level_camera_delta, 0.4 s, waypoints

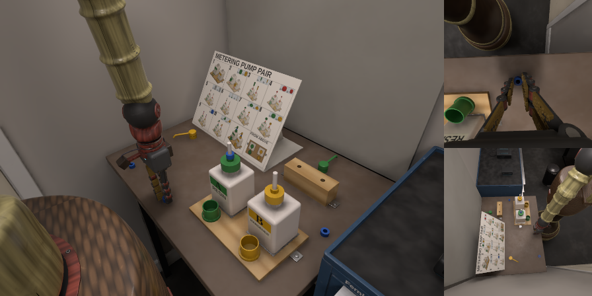R -211 587 586, 0 100 0, -63 0 78, 19. Base. Camera 610, -5 59 80, 100 8 0

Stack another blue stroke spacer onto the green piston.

R545358495500500500496 B500500500
